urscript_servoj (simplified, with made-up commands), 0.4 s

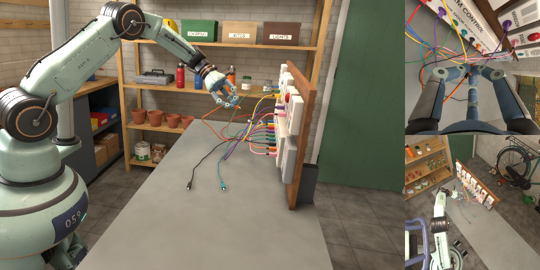R joints -61 42 72 117 -72 -9, 474 451 217, 72 -32 -61, -7 -92 40, 5, tips 0 -13 146, 4 2 145, -11 7 146. Torso joints 291. Base. Camera 563 -560 477, -19 91 -36, 98 21 3
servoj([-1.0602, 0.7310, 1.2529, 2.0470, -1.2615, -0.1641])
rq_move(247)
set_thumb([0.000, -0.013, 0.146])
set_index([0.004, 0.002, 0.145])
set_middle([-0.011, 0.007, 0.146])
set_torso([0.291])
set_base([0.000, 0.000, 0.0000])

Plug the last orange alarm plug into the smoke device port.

servoj([-0.9736, 0.7043, 1.1349, 2.0484, -1.0375, -0.5066])
rq_move(255)
set_thumb([-0.001, -0.004, 0.141])
set_index([0.002, 0.000, 0.144])
set_middle([-0.001, -0.003, 0.139])
